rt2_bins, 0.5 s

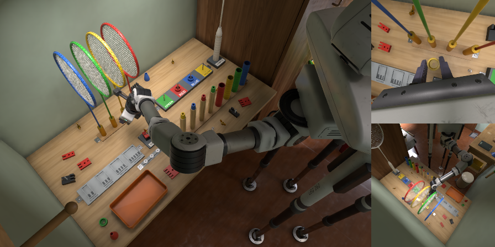R 837 -194 119, 47 -16 -87, -31 -95 0, 30. Base. Camera 574 429 1092, 0 -52 -85, -100 0 0

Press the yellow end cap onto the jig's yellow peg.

0 62 61 141 128 127 119 208 128 128 128
